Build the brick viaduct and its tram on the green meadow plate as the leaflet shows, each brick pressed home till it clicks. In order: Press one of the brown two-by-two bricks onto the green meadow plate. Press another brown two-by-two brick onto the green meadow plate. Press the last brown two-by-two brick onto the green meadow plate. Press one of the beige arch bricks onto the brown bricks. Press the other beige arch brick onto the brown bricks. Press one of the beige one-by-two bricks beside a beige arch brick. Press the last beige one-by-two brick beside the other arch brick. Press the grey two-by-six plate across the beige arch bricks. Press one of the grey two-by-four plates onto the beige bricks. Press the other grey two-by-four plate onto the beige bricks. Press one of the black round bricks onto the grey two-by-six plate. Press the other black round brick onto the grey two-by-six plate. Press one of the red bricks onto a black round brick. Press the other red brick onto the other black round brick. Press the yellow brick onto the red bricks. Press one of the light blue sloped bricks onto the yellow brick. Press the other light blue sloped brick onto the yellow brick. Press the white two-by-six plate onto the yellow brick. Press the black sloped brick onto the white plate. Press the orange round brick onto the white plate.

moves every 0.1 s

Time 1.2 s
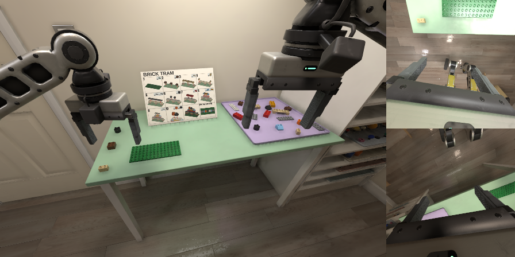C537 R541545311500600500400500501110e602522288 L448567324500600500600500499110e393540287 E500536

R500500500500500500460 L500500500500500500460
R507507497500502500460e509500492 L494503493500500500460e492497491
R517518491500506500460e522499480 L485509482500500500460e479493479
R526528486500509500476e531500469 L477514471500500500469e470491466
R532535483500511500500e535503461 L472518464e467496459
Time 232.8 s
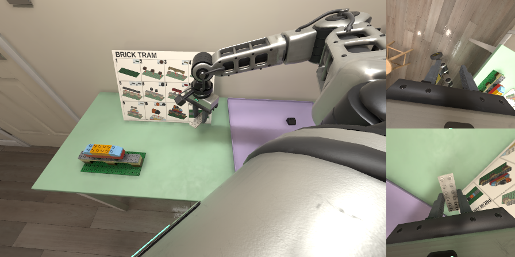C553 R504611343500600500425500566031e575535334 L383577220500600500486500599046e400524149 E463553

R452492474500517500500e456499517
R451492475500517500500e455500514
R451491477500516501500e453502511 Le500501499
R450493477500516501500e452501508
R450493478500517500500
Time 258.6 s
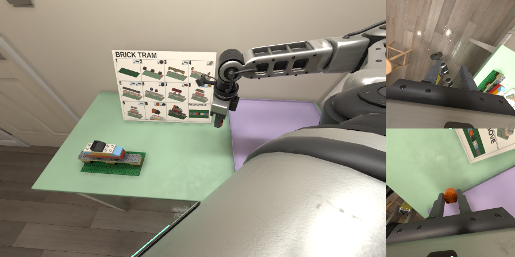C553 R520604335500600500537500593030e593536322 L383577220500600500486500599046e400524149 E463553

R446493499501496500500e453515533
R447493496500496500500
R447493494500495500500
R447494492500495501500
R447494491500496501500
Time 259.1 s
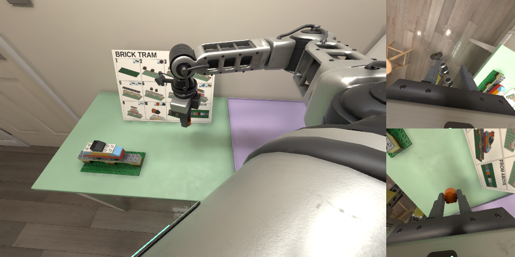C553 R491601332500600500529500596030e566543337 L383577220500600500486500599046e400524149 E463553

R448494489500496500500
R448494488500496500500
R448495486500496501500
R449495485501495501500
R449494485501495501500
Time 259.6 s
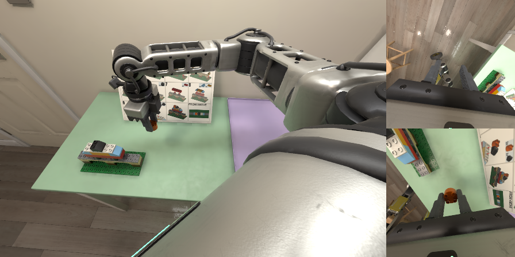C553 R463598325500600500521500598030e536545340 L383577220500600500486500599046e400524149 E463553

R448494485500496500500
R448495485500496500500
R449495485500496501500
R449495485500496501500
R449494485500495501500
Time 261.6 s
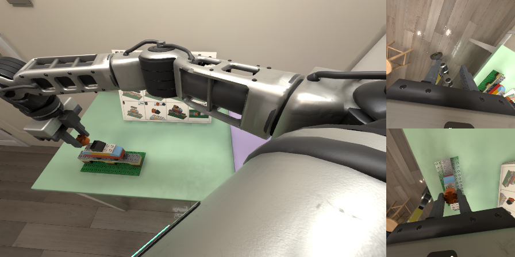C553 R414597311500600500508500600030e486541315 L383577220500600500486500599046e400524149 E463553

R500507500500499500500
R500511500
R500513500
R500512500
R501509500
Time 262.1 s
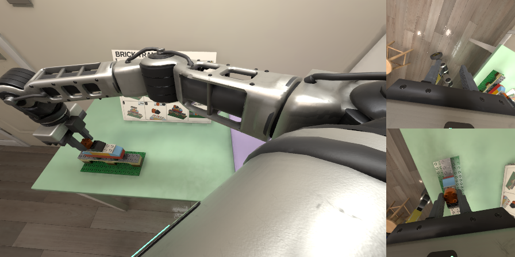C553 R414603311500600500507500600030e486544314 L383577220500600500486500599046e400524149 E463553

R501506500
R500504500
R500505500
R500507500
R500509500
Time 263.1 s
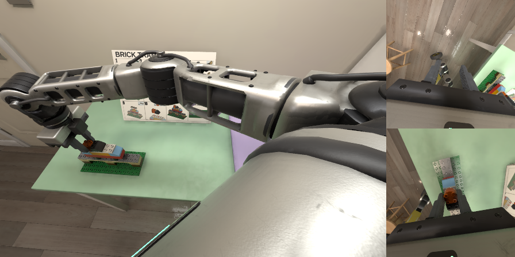C553 R414605311499600500507500600030e486545314 L383577220500600500486500599046e399524149 E463553

R500501500
hold
hold
R500501500500500500516
hold
hold
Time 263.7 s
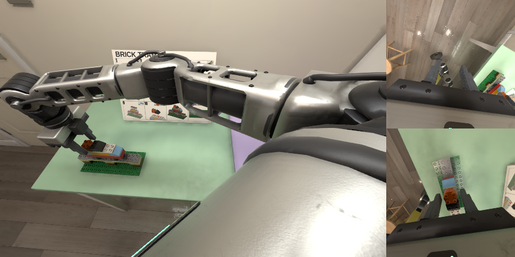C553 R414605311499600500507500600046e487545314 L383577220500600500486500599046e400524149 E463553

hold
R500492500
R500480500
R508471501
R521468503500500499500
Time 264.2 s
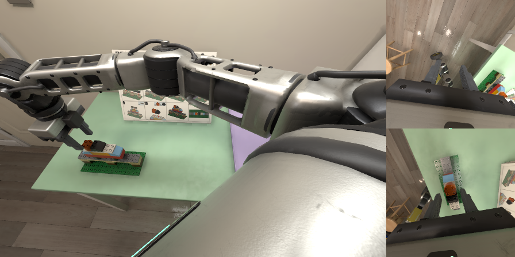C553 R417596311500600500507500600046e488542317 L383577220500600500486500599046e400524149 E463553

R533471504
R540477505
R543483505
R544485505
R540487505
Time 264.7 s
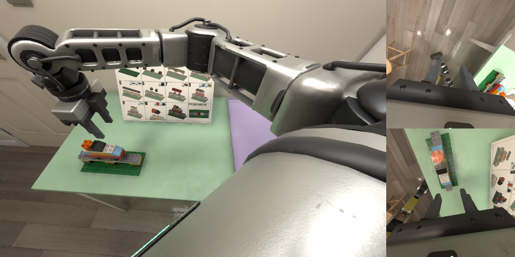C553 R439585314499600501507500600046e506538332 L383577220500600500486500599046e400524149 E463553

R534490504
R523494503
R511498501
hold
hold
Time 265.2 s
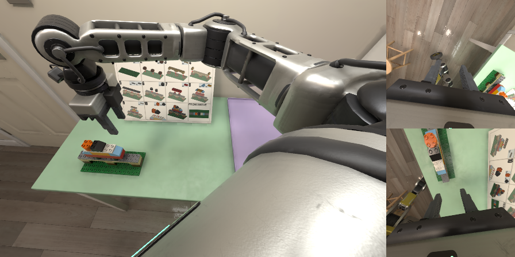C553 R447583315500600500507500600046e515538336 L383577220500600500486500599046e400524149 E463553

hold
hold
hold
hold
hold
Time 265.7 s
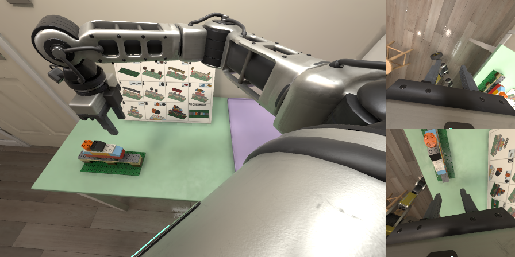C553 R447583315500600500507500600046e515538336 L383577220500600500486500599046e400524149 E463553

hold
hold
hold
hold
hold
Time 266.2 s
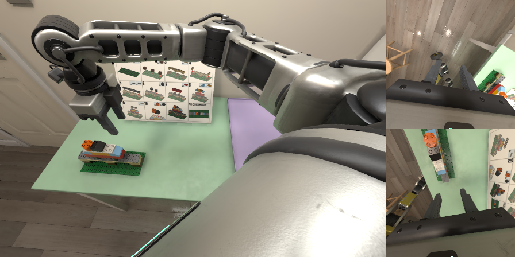C553 R447583315500600500507500600046e515538336 L383577220500600500486500599046e400524149 E463553

done
